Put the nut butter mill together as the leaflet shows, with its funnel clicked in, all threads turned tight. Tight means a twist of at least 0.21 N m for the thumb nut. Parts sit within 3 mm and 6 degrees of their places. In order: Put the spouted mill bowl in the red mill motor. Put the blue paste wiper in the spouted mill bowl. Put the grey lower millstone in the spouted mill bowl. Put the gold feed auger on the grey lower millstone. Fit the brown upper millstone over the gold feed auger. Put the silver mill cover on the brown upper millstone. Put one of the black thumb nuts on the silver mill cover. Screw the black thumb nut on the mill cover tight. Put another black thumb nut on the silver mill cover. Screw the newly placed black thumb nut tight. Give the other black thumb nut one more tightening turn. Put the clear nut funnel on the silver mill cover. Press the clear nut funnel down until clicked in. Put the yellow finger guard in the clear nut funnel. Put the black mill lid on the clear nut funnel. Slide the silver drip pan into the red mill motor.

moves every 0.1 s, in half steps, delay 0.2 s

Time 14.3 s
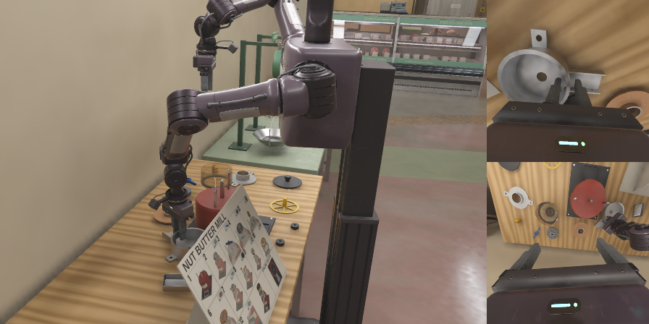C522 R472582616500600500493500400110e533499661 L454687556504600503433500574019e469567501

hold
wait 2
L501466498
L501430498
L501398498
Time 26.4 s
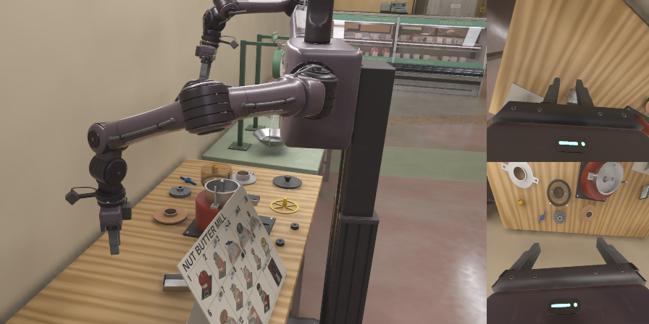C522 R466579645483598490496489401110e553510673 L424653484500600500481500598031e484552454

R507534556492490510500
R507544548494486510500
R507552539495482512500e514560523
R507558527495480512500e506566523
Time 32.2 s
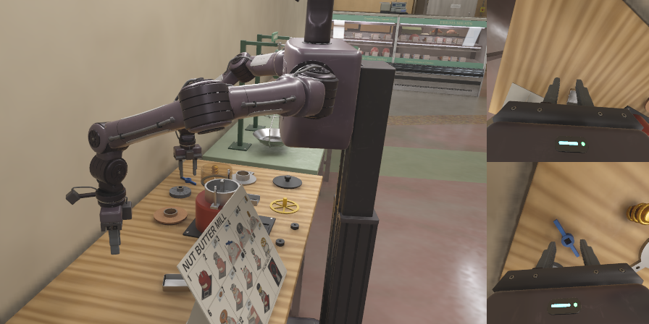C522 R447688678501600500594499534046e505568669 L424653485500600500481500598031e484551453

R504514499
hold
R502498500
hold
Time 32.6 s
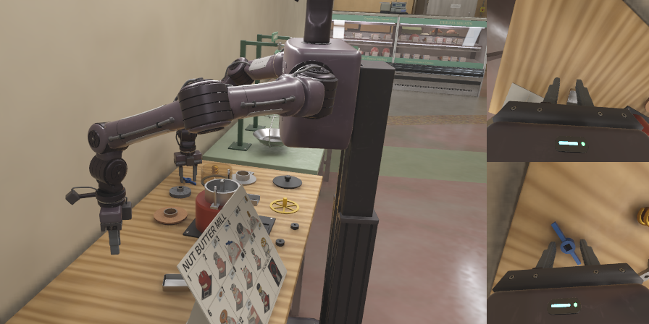C522 R447693678500600500594500535046e503572667 L424653485500600500481500598031e484551453

hold
R501498498500500500460
R503498497500500500460
R504498499500500500460
hold
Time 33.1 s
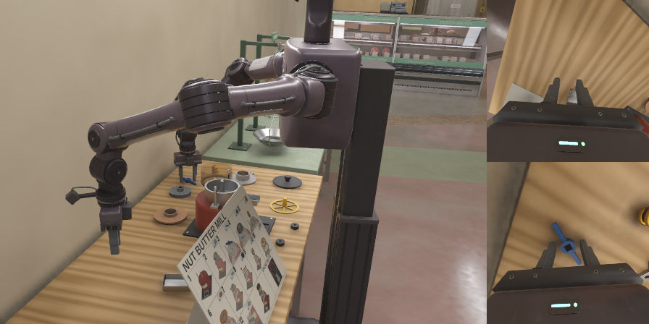C522 R447693678500600500594500535046e503572667 L424653485500600500481500598031e484551453

R502496500500500500460
R501498498500500500471
hold
R504498499
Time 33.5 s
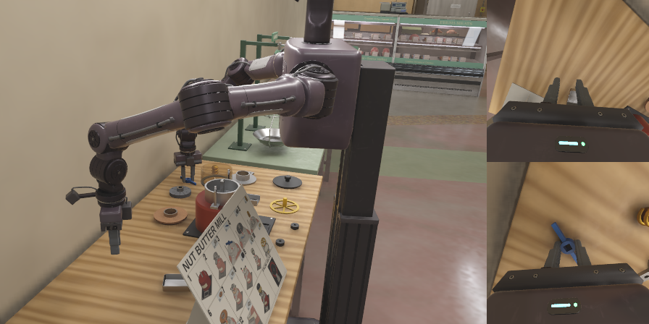C522 R447693678500600500594500535027e503572667 L424653485500600500481500598031e484551453

hold
hold
hold
R503462495500498500500
R505424488500494500500
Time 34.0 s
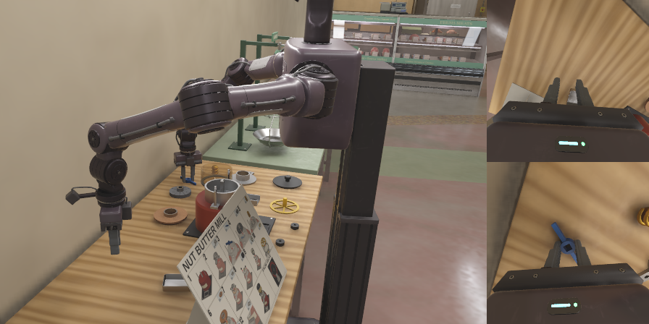C522 R447693678500600500594500535026e503572667 L424653485500600500481500598031e484551453

R514398474500484500500
R524390455500472500500
R529390440500462500500
R534400426500452498500e531448519
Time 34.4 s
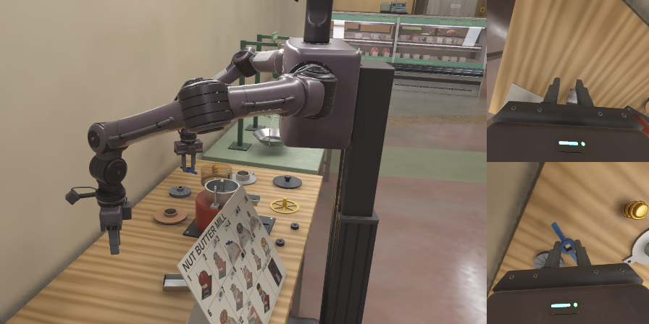C522 R449676674499600500590500544026e509563673 L424653485500600500481500598031e484551453

R540420412500442498500e521458511
R546440400500436498500
R550458391500430498500
R549468389500428498500
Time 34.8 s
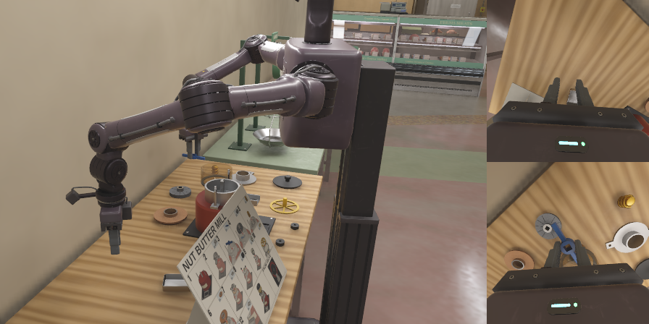C522 R457657657499600500567500575026e518552679 L424653485500600500481500598031e484551454

R551472387500428500500
R551472387500428500500e464482480
R549472389500426498500e449478469
R549472389500426498500e444480464
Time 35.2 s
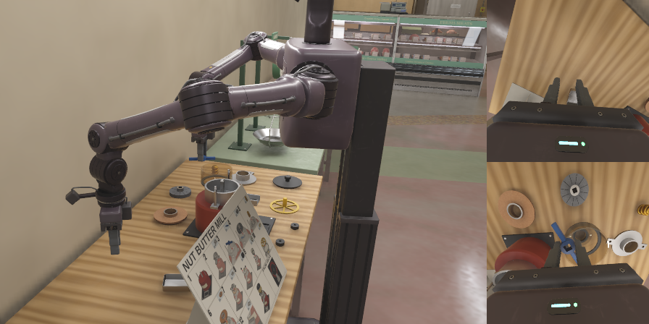C522 R467649632499600500518500598026e517549679 L424653485500600500481500598031e484551454

R551474387498428500500e440482455
R551476387498428500500e430482439
R549482389500430498500e422484426
R547490396500434498500e427490421
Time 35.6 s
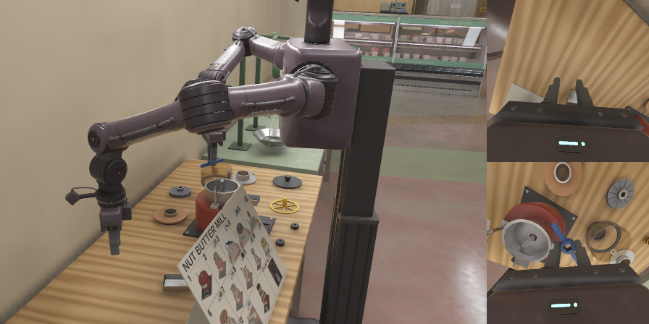C522 R478644607499600500462500592026e505544671 L424653484500600500481500598031e484551454

R535504426500450500500
R523516457498470500500
R510520483498488500500
R504516499
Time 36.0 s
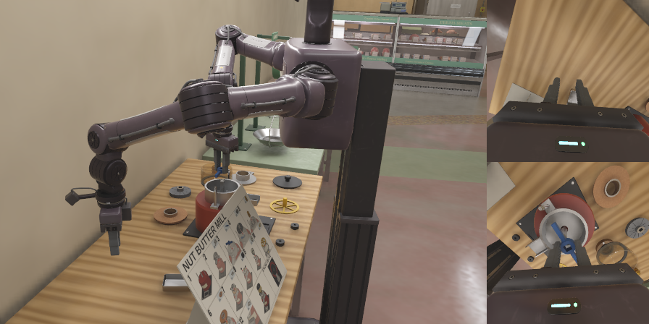C522 R486643588500600501426500567026e490542655 L424653484500600500481500598031e484551454

R503510503
hold
hold
hold
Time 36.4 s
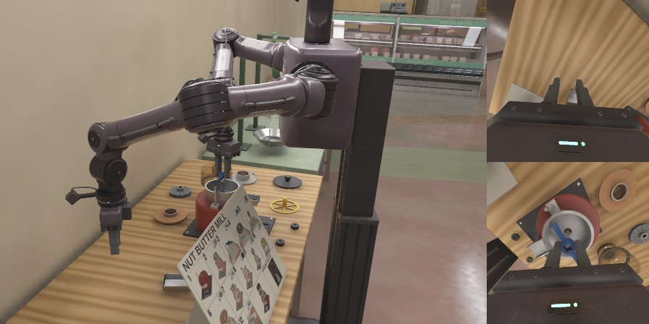C522 R487646587500600500424500565026e488544652 L424653484500600500481500598031e484551454

hold
hold
R501498504 L502498501
hold
hold
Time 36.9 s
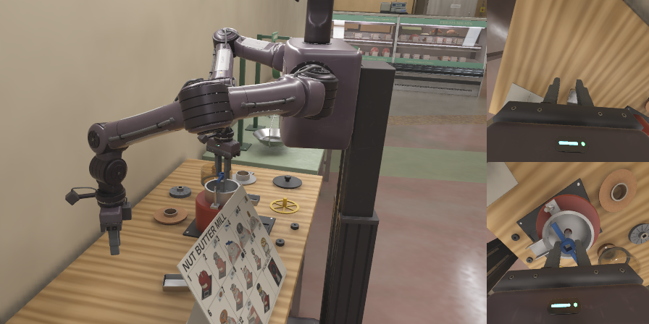C522 R487646586500600500424500565026e488544652 L424653484500600500481500598031e484551454

R502500501
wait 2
R502504501
R502510501
R502514500
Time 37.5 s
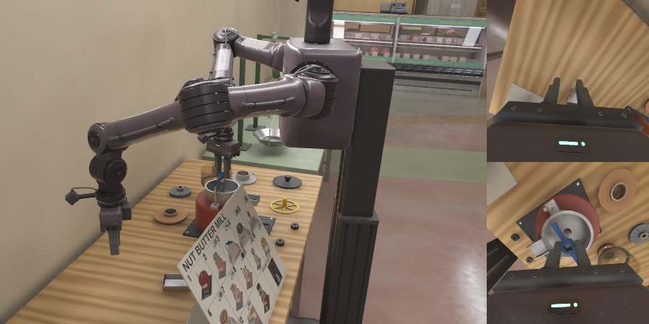C522 R487646587500600500424500565026e488544653 L424653484500600500481500598031e484551454

R502514500
R502514501
R502512501
R502506501
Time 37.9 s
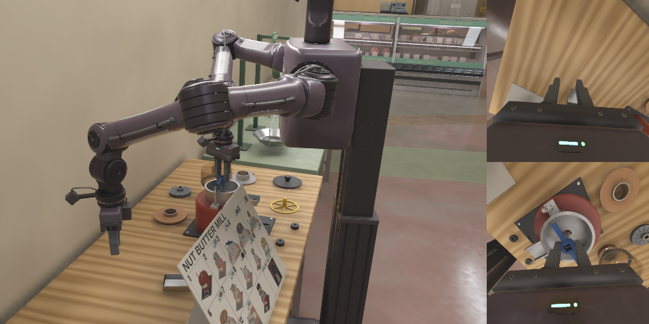C522 R487650587500600500424500565026e488546652 L424653484500600500481500598031e484551454

R502502501
hold
hold
R502522501
R502544501
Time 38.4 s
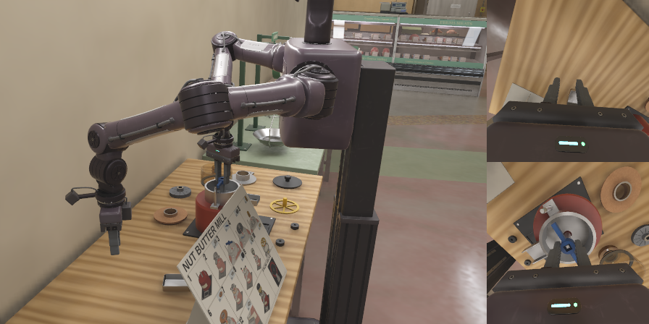C522 R487651587500600500424500565026e487547652 L424653484500600500481500598031e484551454

R502548501
R502542501
R502534501
R502524501
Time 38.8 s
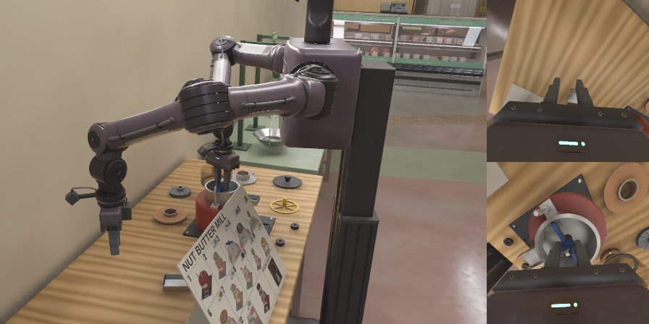C522 R487657587500600500424500565026e486552650 L424653484500600500481500598031e484551454

R502512501
hold
hold
R502500501500500500520
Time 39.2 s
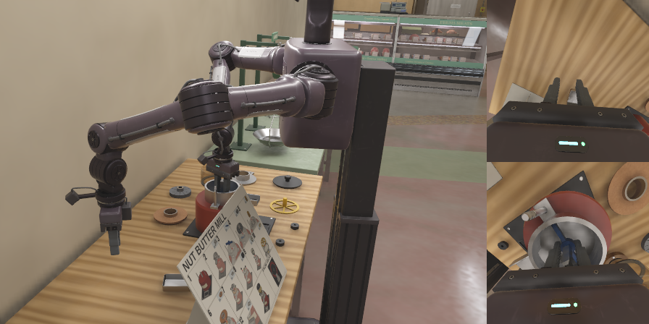C522 R487664587500600500424500565026e486556650 L424653484500600500481500598031e484551454

hold
hold
hold
hold
hold
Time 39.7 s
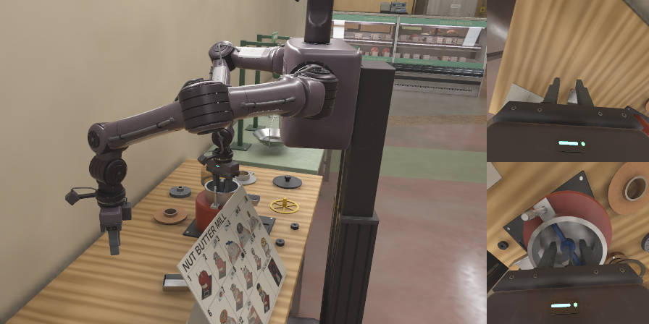C522 R487664587500600500424500565046e486556650 L424653484500600500481500598031e484551454

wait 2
R502468500e500474502 Le497502505
R500434502
R494408510500504500500
R487404524500510500500
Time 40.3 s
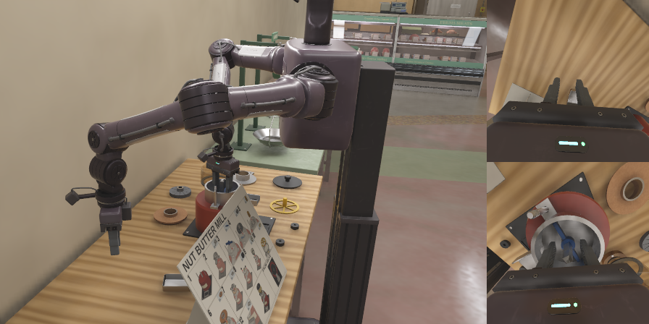C522 R487660587500600500424500565046e486554650 L424653484500600500481500598031e484551454

R466442554500524500500
R446490583500540500500
R436522594500546498500e543510551
R436538594500544500500e534516537
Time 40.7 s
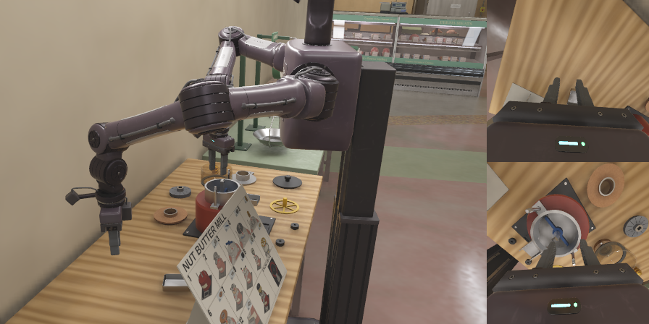C522 R483644592499600500431500572046e493543658 L424653484500600500481500598031e484551454

R439548589500542500500e525520527
R445554585500542500500
R444554584502540501500
R444556584502540501500
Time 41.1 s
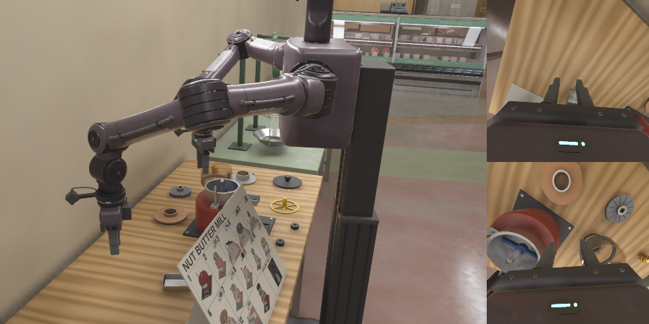C522 R467654615501600499463501593046e502546668 L424653485500600500481500598031e484551454

R442556582500540502500e500546500
R442558582500540502500
R444556582500540500500
R447552577500538500500
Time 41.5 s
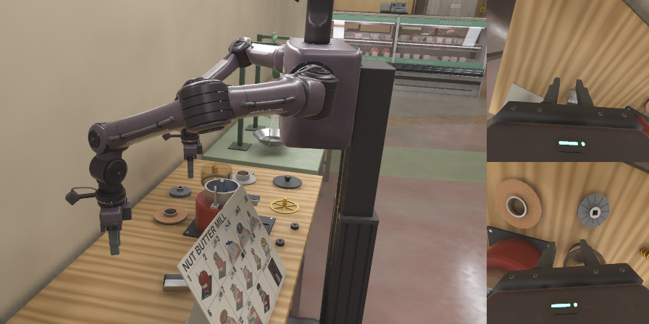C522 R454667633500600500493500600046e503554670 L424653484500600500481500598031e484551454

R462552556500528502500
R477544532500516502500
R491524513500508502500
R499506502
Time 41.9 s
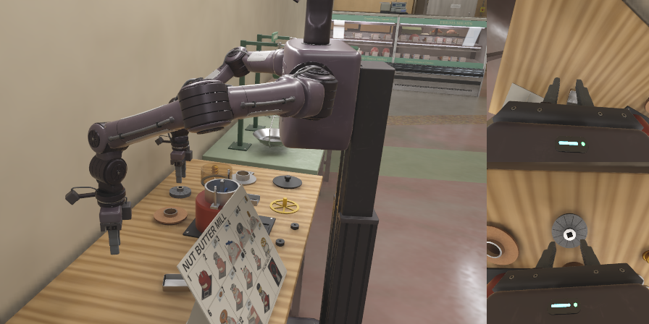C522 R444679648501600500517500598046e500562667 L424653485500600500481500598031e484551453

hold
hold
hold
hold
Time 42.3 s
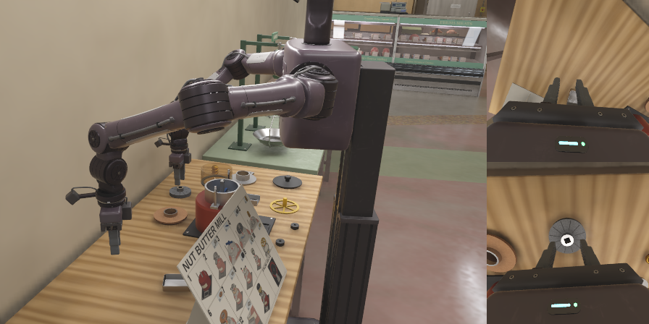C522 R442681649500600500520500598046e499565665 L424653484500600500481500598031e484551453

hold
R503498497
hold
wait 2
R502518500
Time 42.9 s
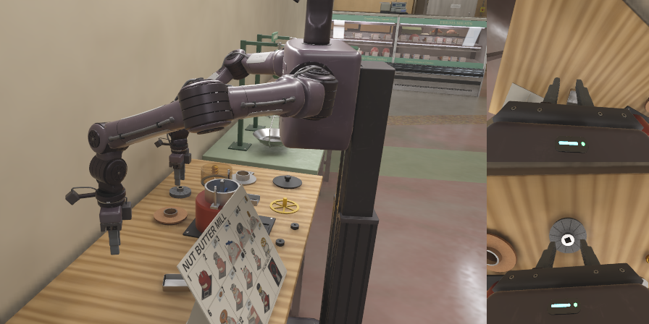C522 R443681649500600500520500598046e499564666 L424653484500600500481500598031e484551454

R502536500
R504538499
R502530500
R502516500
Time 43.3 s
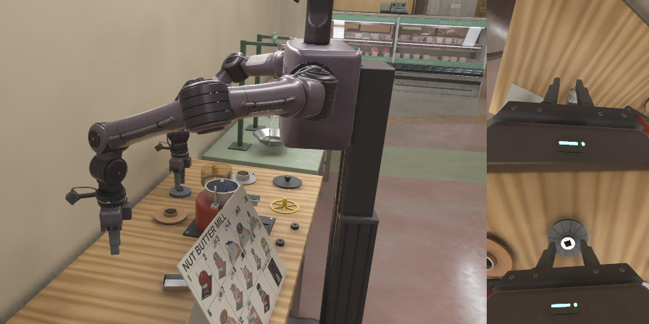C522 R443686649500600500520500598046e498567664 L424653484500600500481500598031e484551453

hold
R504498499
hold
R502498500500500500460
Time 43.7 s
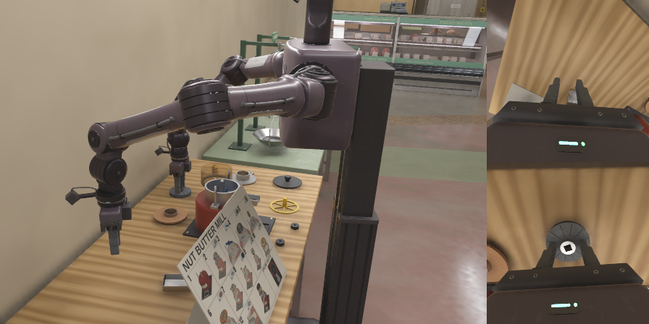C522 R443689649500600500520500598046e497570662 L424653484500600500481500598031e484551453

R502498500500500500460
R502498500500500500460
R502498501500500500460
R502498501500500500469
hold
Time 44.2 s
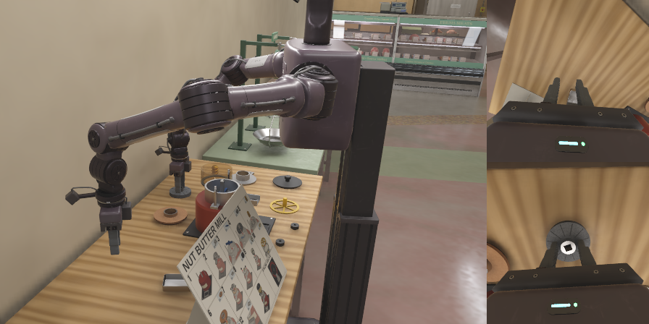C522 R443689649500600500520500598031e497570662 L424653484500600500481500598031e484551453

R502498500
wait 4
R503464497
R507428494500498502500
R511400487500492502500
R521386474500486500500e516436525
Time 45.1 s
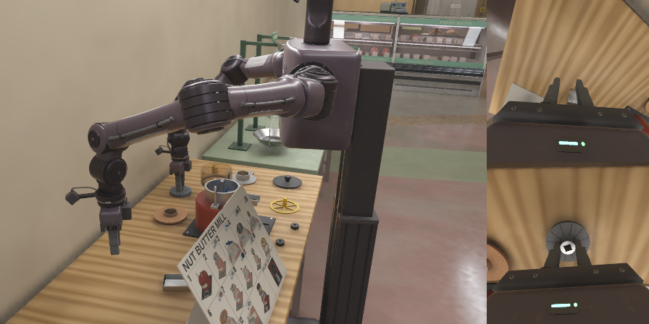C522 R443687648501600500519500598027e498568663 L424653484500600500481500598031e484551453

R527386460500480498500e519440520 Le493500506
R535394450500472498500e520452516
R548412435500462500500e517460512
R557428422500456500500
